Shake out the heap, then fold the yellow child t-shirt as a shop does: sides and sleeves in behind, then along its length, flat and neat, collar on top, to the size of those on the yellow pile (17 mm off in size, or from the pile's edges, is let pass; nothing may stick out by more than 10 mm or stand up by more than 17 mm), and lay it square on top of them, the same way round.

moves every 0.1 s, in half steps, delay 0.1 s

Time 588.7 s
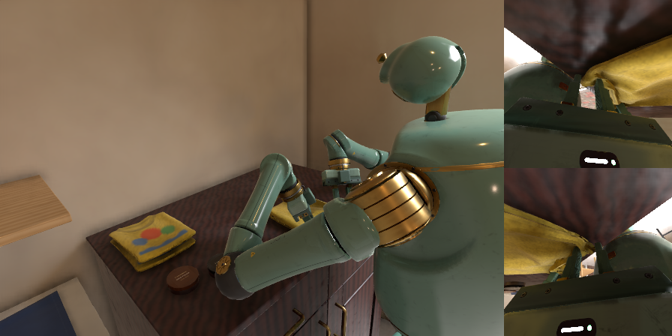C521 R565619450501587451600500502026e625602503 L538618424549587497505500600026e486605367

R512500490500502500500 L510500488500498500500
L506500492
L502500496500498500500
hold
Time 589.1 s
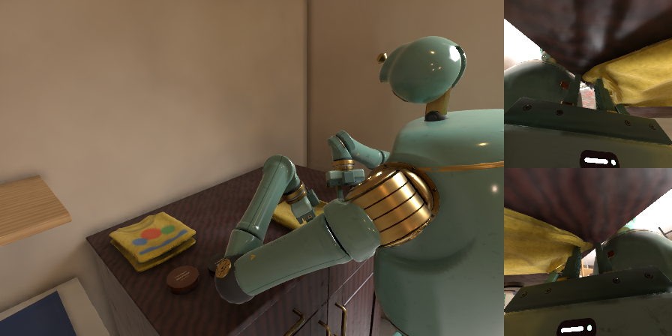C521 R567619448500587451600500500026e627602503 L540619422549587498504500600026e486606366

hold
R502482500502512500540 L500482498500490502540
R502466502502522500540e504482512 L498466498500480502540
R502458504502526500537e506476514 L496458498500474502537
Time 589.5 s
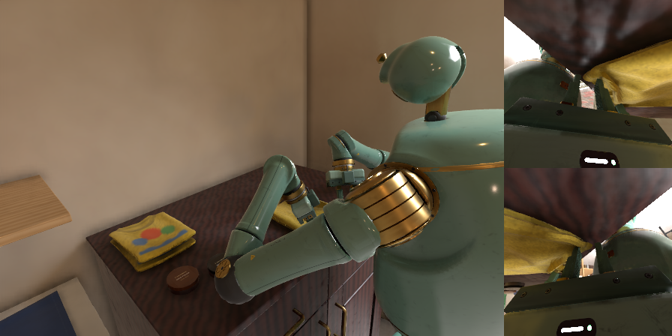C521 R567618448499588452600500497040e627601503 L540618422548588499501500600040e485605366

R498460506504526500500e502474514 L494460502500474502500
R484466516508528498500 L484464516498472508500
R471472527510530496500 L473472531496470512500
R463476535512530494500 L467476539494470512500e487462526
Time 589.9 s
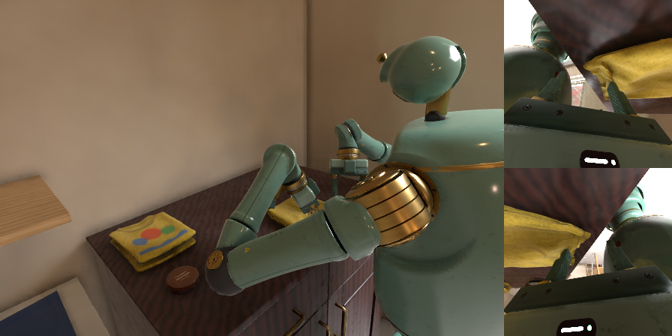C521 R567610450491589455598501481066e627595507 L539610422546589507484500599077e481598366

R461476535514530494500 L465476541494470512500e489462526
R461476535514530494500 L467474541496470514500e489458526
R461474535514530496500 L467474539496470514500e491454526
R463474535514530496500 L467476537494472514500e493454526
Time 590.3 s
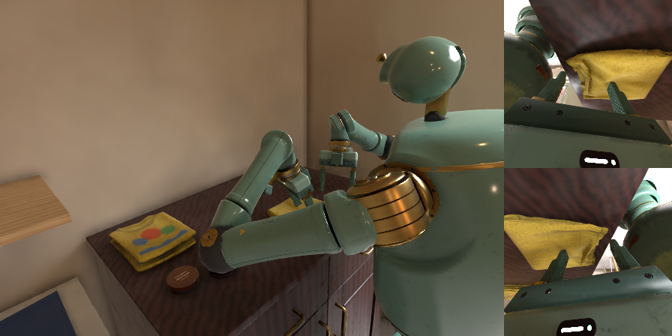C521 R558605458486593467590499457077e621586509 L531604432534593513460501592077e479589371

R465476533512528496500 L467478535496474512500
R478484521508516498500 L479484523498482508500
R492494506504506500500
hold
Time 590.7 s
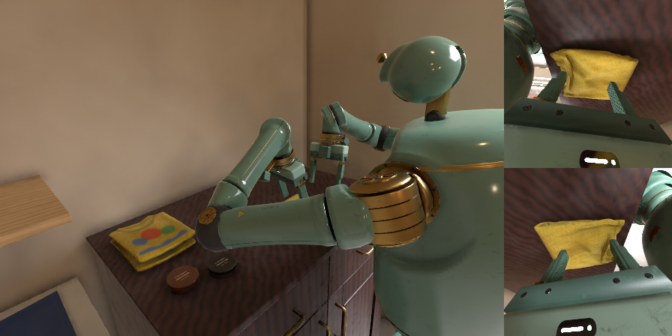C521 R551600464484596478581500441077e617578510 L525600438524596515445500583077e477581375

R502500500500500500500
R498502502 L498502502
R484514514500506500500 L486516516500494500500
R469528525498512500500 L475530533500488500500
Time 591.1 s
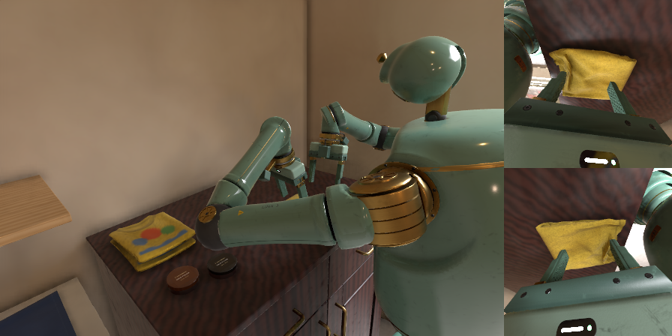C521 R551600464483596478581500441077e616578510 L524600439523596516444500583077e477581376

R461536533498516502500 L469536541502484498500
R459538535498516502500e490538486 L467536541502484498500
R459536533500516502500e488538484 L465536541502484500500
R461536531500516502500 L467536539502484500500
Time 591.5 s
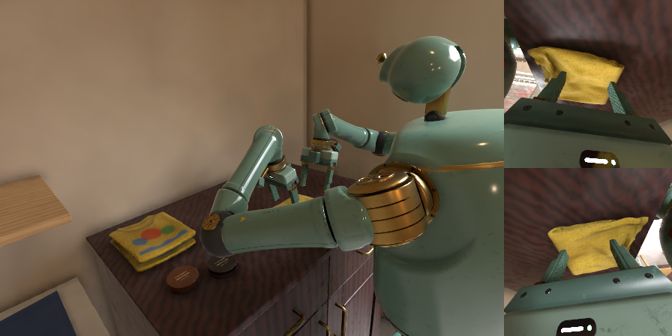C521 R543607471481596478575500433077e615584509 L518607446523596518436501577077e479587377

R474532521 L481532524e514532506
R490528508500504502500 L492528508e512530500
R498524500 L500524500
R500522500 L500522500
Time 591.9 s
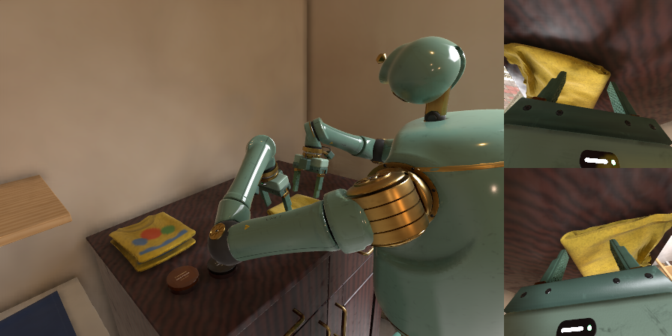C521 R538614475479596479570500428077e613590506 L513614452522596520431501572077e482593378

R500524500 L500524500
R500524500 L500524500
R500524498 L500524500
R500522500 L500522500
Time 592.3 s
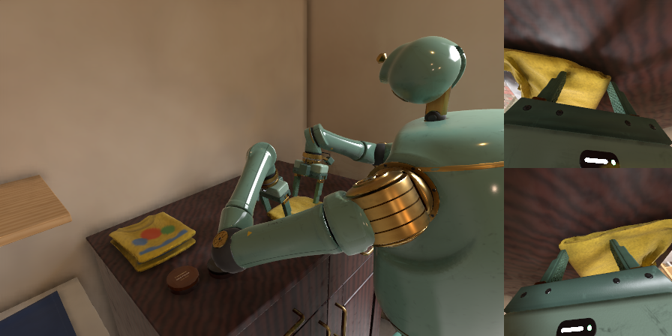C521 R538619475479596480570500428077e615594505 L513619452521596520431500572077e484597377

R500514500 L500516500
hold
hold
R498486498 L500484502
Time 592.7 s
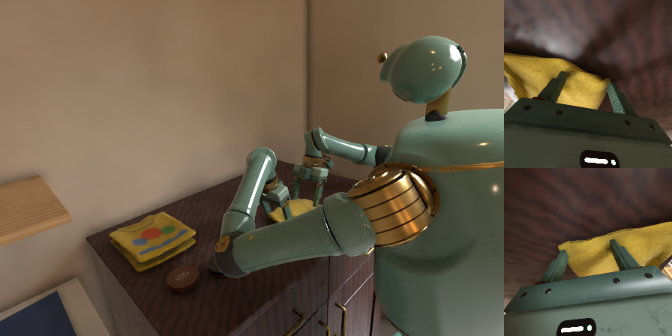C521 R538622475478595480569501428077e615595504 L513622452522595520431500572077e485599376

R496468498498500500500 L500466506502498500500
R492456498 L502456508
R494456498498500502500 L502456506502500500500e494476514
R496470500 L502470504
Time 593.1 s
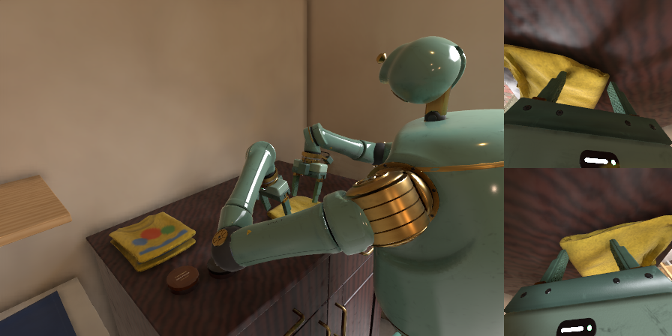C521 R537617475478595479570500428077e613591505 L513617453522595521430500572077e483595378

hold
hold
hold
R476498499496500504460 L501498522504500494460
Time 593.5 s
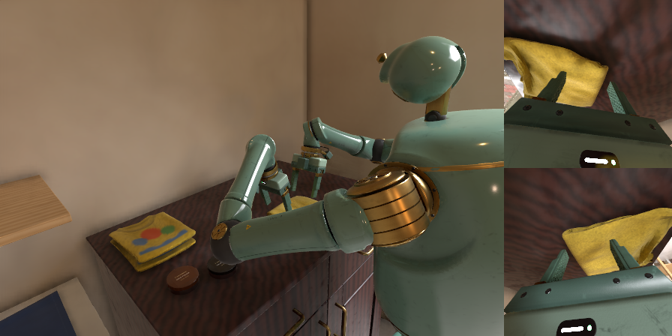C521 R536613475477595479569500428077e613589506 L513613454522595521430500572077e483593379

R452496499492500508460e468518481 L501496548508500490460
R440496499490500510460 L501496560510500490460
R442498501490500510460 L501496558510500492463
R464506501494500508466 L503506536508500494500
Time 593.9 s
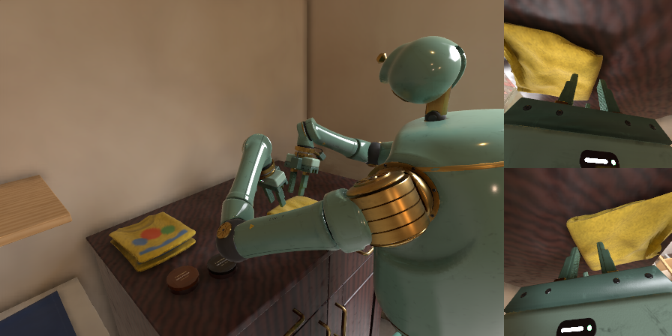C521 R528613475474593474570500428033e607592503 L513613462527593525431501572033e486595384

R484516500 L500516514
R496524500 L500524504
R498524500 L500524502
R500524502 L500524502
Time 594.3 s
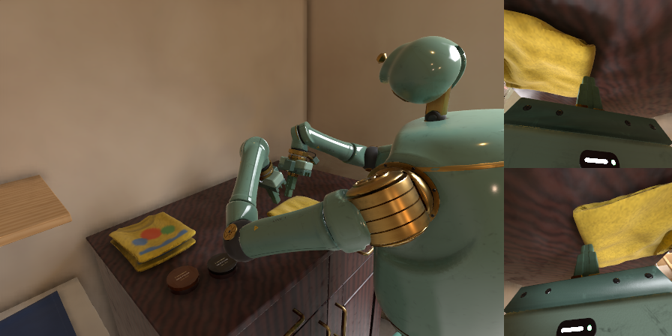C521 R523616475471591471570500428000e605595500 L513615466530591528431500572000e489598387

R500524500 L500522502
R498524500 L500524502
R498522500 L500524502e512522498
R500514500 L500514500
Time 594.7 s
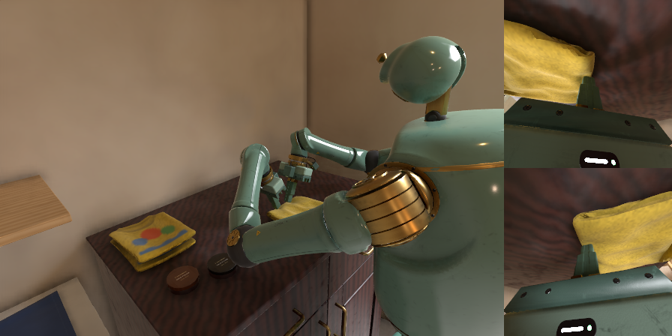C521 R522621476470591472570500428000e606598499 L513621467530591528431500572000e491601386

hold
hold
L500502500
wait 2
R502488500 L500482498
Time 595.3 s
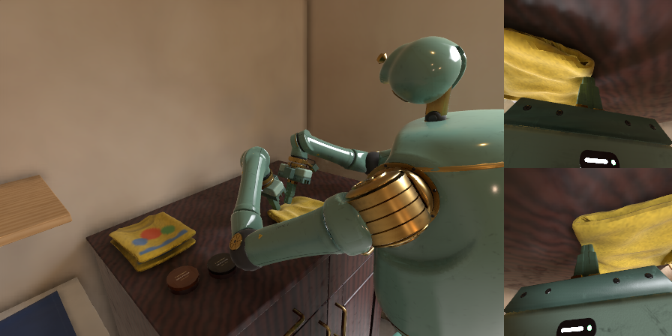C521 R522622476470591472570501428000e606599499 L513622467530591528431500572000e492603386

R504468498 L500464496
R506456496e494474510 L502452494
R506454496e494476508 L504454492
R504470498 L502470496
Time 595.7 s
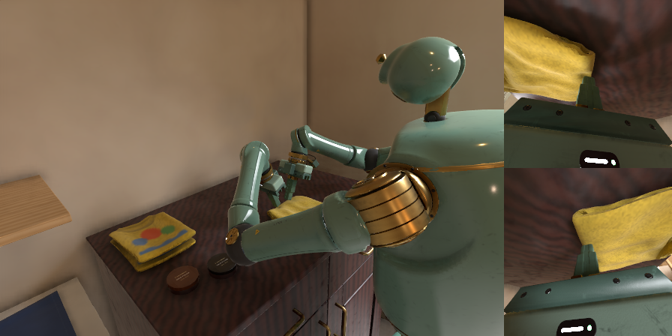C521 R523617476470591472570500428000e605596500 L513617467529591528431500572000e489599386

hold
hold
hold
R528480489506500496540 L511480472496500504540
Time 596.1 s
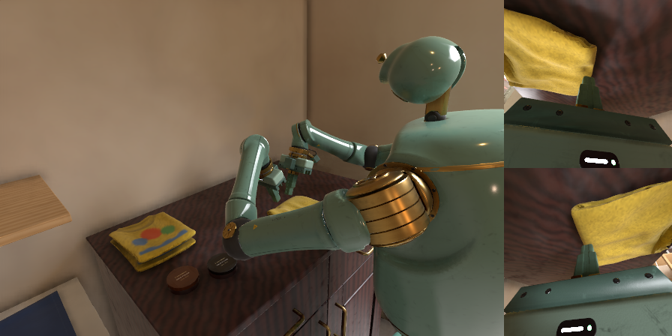C521 R523613475470591472570500428000e605594501 L513613466529591528431500572000e488596387

R556464479510500490540 L521462446492500510540
R569456472512500488540 L524454431488500512540
R569456474510500488540 L524456431488500512540
R567456476510500488540 L524458431488500510540e472442483
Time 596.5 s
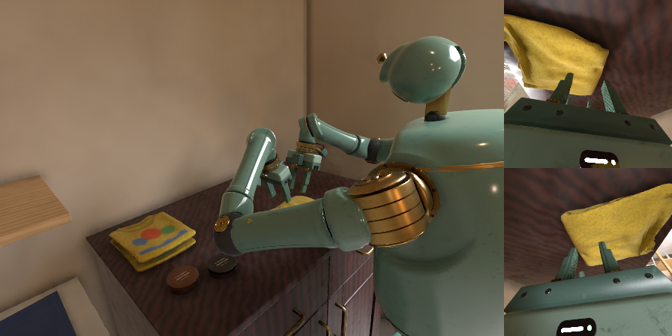C521 R532607472475594477569501428040e608587505 L517607458524594524430499572058e483589383

R563460477510500488531 L523462435488500510518e478444487
R544474483506500490500 L515476458490500506500
hold
L500498498
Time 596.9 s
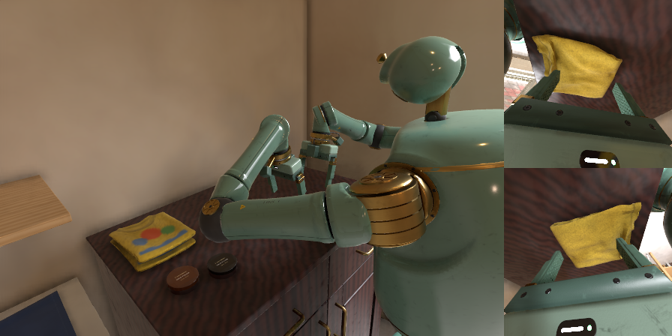C521 R544600468481597483569501428099e612576510 L521600446517597518430499571098e478579380

hold
R502500494500500502460 L504500498500502500460
R501514476496500506460 L520516494504502496460
R501532456492500508460 L536532489510500492460
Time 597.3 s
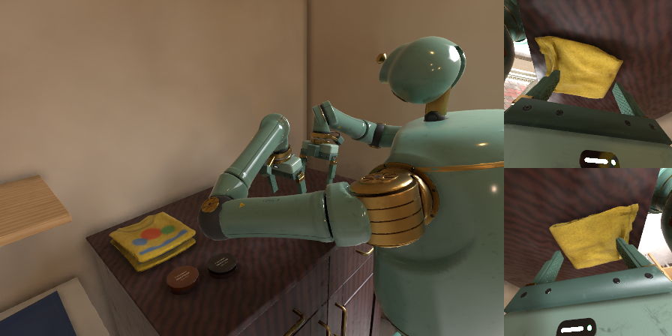C521 R544600468482597483569500428086e612575510 L521600446518597517430500572097e478578380

R501542446490500510460e502564484 L544542487512500488460
R503542444488500512460e506570480 L546542485512500488460
R503540446488500512481e509568478 L546542485512500488471
R503540448488500510500e509564478 L544540487510500490500
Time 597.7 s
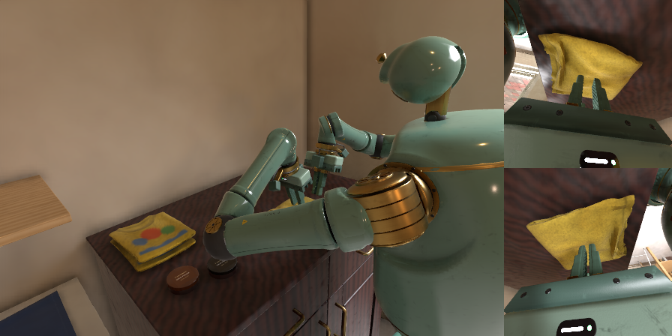C521 R544608458475594477569500428001e613587507 L529607443525594524431500572017e481590377

R503536464492500508500 L530536491506500494500
R504536482 L516534494
R504532492 L508534496
R506530492 L508532494
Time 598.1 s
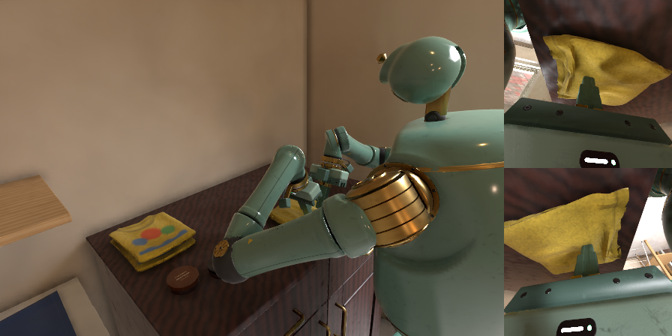C521 R545616450470591472569500428000e615598503 L536615441529591528431500572000e485600373

R510520488 L512520490e512522490
R514508486 L516506486e508514494
R518500482 L520500482
R518500480 L520500482
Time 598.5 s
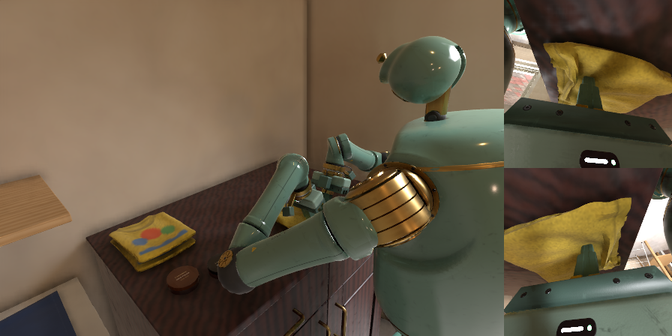C521 R547620448470591472569500428000e617601501 L538620440529591528431500572000e487605371

R518500480 L518500482
R518500482 L518500482500500498500
R518500482 L520500482
R518500480 L520500482
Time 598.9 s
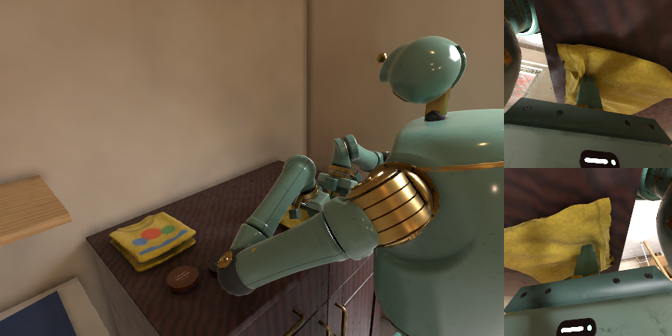C521 R550620444470591472569500428000e617601502 L542620436529591528430500572000e487605370

R518500480e496506496 L518500482
R516498482e494504496 L516498484
R510488492502500498500e488488504 L508488490498500502500
R504476502504498496500e484470510 L500476496
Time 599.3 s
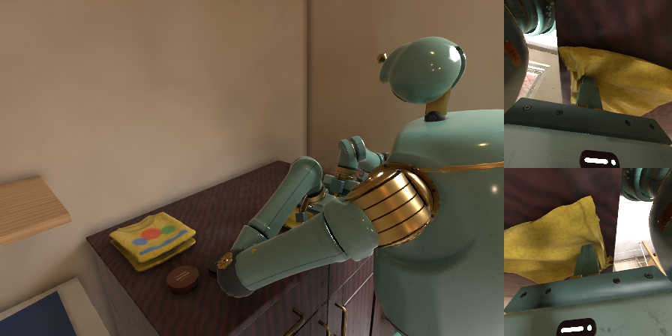C521 R554620440470591472569500428000e617602501 L545620432529591528430500572000e486605370

R500470506 L496470500496500504500
R500472504502500496500 L494472500496500504500
R500482504 L496482500
hold
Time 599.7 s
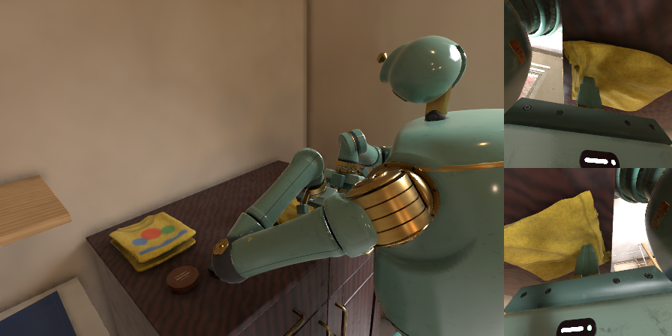C521 R554615441472592474569500428000e614595503 L545615432527593526430500572000e484598373

hold
hold
R491498532504500498540 L474498515498500502540
R481496562506500496540 L445494529496500504540e492490498
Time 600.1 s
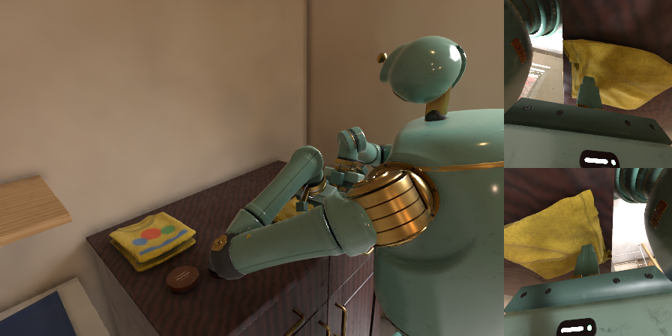C521 R554614441473593474569500428000e613594504 L544614432527593526430500572000e483597373

R476494579506500494540 L429494538494500506540e492486500
R474494581506500494540 L429494538494500506537e492484502
R476492579506500494532 L431494536494500506500e494480504
R478492573506500496500 L435494532496500506500e494484506
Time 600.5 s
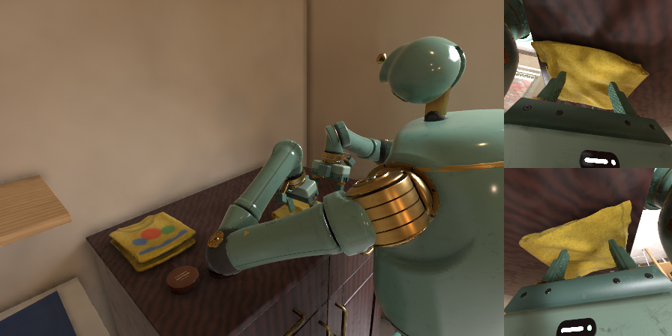C521 R548613458477595478569500428077e616591507 L530613440524595522431501572077e481595373

R485496546 L458496521
hold
R500498500 L500498500500500502500
R502498498
